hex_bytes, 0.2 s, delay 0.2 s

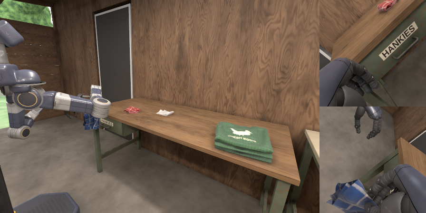R -530 381 1129, 0 100 0, -64 0 77, 0, tips 16 41 122, 21 56 125, 4 57 124, -12 53 122, -27 55 110. L -764 451 1273, 23 96 19, -74 30 -60, 30, tips 15 -25 124, 21 -69 125, 4 -69 125, -12 -70 121, -28 -72 110. Base. Camera 1243, 1 26 97, 100 -2 0

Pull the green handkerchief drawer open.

7946CF7888027F484EFFF8008008008008008008008008008008008008008008008867778468647D97B2B16800800800800800800800800800800800800800800800800800800
